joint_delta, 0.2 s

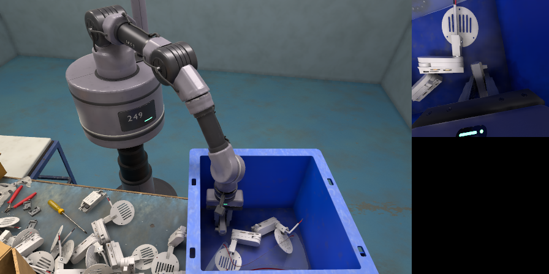R joints -6 85 58 -11 43 -147, 591 56 21, 0 0 -100, -63 -78 0, 25. Torso joints 268. Camera 972 -331 860, -59 47 -65, 61 79 2

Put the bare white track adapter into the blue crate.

R500499501500499501521
